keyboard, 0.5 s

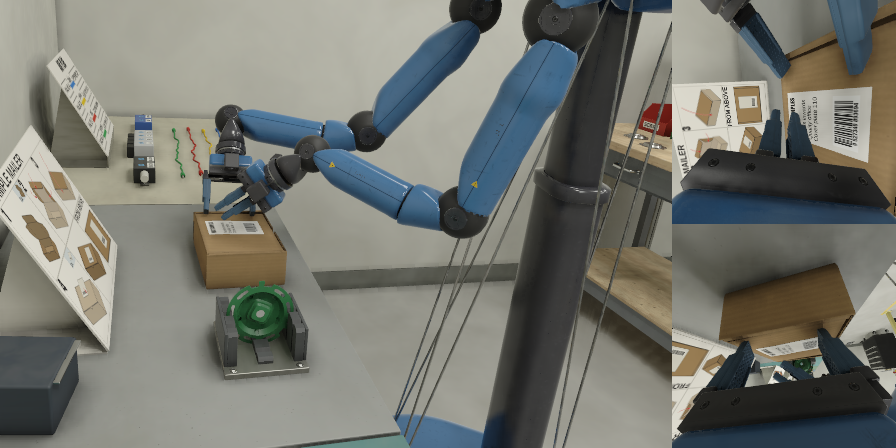R -195 477 1317, 11 73 -67, 98 3 20, 90. L -194 453 1240, -78 62 6, 62 79 -6, 13. Base. Camera 567, 3 35 94, 100 -9 0

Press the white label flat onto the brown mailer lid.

L> a18 f24 s6 e6 l2
